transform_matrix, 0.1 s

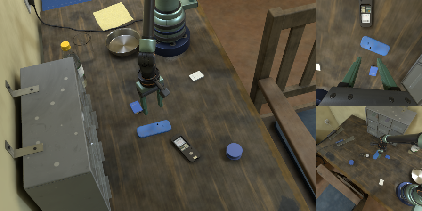R 371 -158 75, 1 0 -100, 29 -96 1, 48. Camera 1117 -263 1067, -60 10 -79, 25 97 -7
matrix: 0.957 0.291 0.009 0.371 0.291 -0.957 -0.004 -0.158 0.008 0.006 -1.000 0.075; gripper: 0.048

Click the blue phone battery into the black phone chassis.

matrix: 0.975 0.224 0.001 0.321 0.224 -0.975 -0.001 -0.194 0.001 0.001 -1.000 0.063
